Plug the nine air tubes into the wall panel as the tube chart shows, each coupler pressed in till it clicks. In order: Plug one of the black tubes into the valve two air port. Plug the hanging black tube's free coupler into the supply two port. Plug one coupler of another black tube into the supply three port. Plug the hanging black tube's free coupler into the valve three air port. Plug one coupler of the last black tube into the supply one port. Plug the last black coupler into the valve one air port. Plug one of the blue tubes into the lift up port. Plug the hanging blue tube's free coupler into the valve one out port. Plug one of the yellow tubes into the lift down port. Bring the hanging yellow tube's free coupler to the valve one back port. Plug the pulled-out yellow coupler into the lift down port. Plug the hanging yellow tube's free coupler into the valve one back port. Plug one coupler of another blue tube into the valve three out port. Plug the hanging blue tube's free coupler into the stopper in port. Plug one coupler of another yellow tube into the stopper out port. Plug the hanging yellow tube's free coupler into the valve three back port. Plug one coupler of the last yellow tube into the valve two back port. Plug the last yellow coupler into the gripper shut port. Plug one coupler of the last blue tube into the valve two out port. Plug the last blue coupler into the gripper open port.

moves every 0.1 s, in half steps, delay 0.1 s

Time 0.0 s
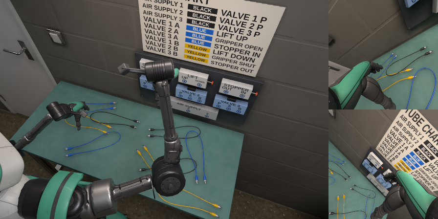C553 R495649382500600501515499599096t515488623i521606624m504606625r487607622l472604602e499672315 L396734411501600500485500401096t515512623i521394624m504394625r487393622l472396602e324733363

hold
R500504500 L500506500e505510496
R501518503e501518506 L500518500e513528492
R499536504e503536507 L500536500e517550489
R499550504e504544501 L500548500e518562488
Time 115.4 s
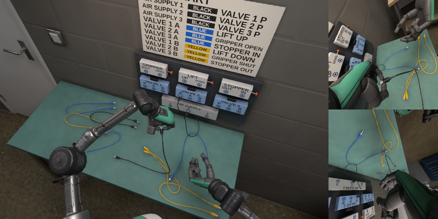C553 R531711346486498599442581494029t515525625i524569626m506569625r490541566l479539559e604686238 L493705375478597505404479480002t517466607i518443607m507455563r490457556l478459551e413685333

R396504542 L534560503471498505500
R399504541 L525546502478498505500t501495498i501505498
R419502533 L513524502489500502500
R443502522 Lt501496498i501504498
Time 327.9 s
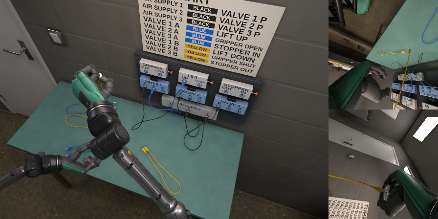C553 R456607361522516596408471527002t519534606i519557607m507545563r490543557l478542551e513658264 L428708353573497568458419542029t515475624i524431625m506431625r490460566l478461560e317706285

hold
hold
hold
hold
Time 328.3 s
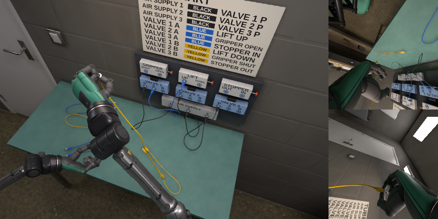C553 R456607361522516596408471527002t519534606i519557607m507545563r490543557l478542551e513658264 L428708353573497568458419542029t515475624i524431625m506431625r490460566l478461560e317706285

hold
hold
hold
hold
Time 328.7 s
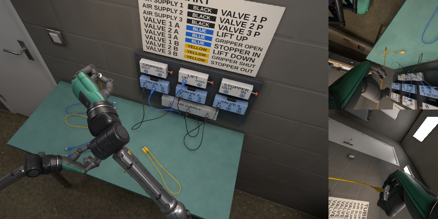C553 R456607361522516596408471527002t519534606i519557607m507545563r490543557l478542551e513658264 L428708353573497568458419542029t515475624i524431625m506431625r490460566l478461560e317706285

hold
hold
hold
hold
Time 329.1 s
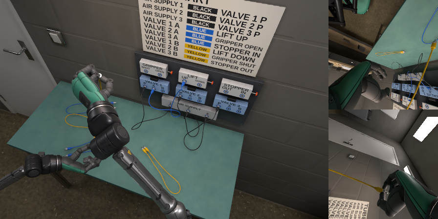C553 R456607361522516596408471527002t519534606i519557607m507545563r490543557l478542551e513658264 L428708353573497568458419542029t515475624i524431625m506431625r490460566l478461560e317706285

hold
hold
hold
hold
